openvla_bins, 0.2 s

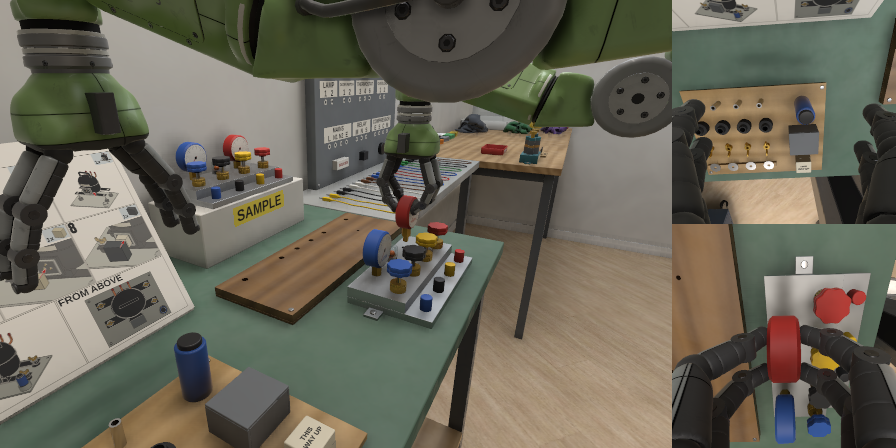R 135 -37 728, 0 94 35, 86 18 -48, 20, tips 18 -18 146, 18 18 146, -18 18 145, -18 -18 146. L -214 16 369, 0 94 35, 59 -29 76, 126, tips 18 74 147, 18 -74 147, -18 -74 147, -18 74 147. Base. Camera 323, 0 -94 -35

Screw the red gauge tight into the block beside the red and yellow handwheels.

128 129 128 128 128 128 10 128 128 128 128 128 128 128 128 128 128 128 128 128 128 128 128 128 128 255 128 128 128 128 128 128 128 128 128 128 128 128 128 128 128
